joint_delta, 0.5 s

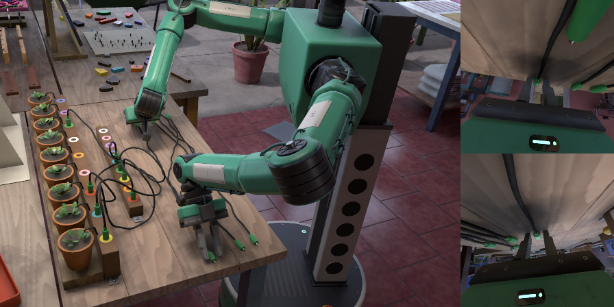R joints 96 10 -124 90 -107 96 -28, 613 -139 16, 25 -66 -71, 94 35 0, 25. L joints 99 66 -129 122 -113 105 -10, 384 485 16, -24 66 -71, -94 -35 -1, 23. Torso joints 592. Camera 465 1272 803, -11 -84 -54, -99 8 8

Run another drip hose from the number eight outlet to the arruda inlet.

R497500500496501496496475 L505497491497502491501477
